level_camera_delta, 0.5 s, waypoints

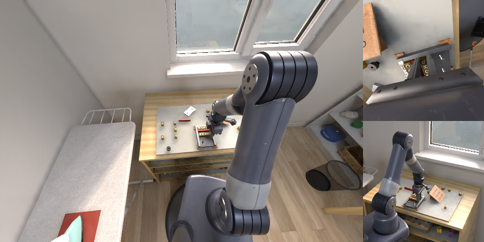R 181 671 383, 0 100 0, 9 0 -100, 19. Base. Head 15 55. Camera 724, 0 82 57, 100 0 0

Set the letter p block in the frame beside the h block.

R500502502501500501515 B500500500
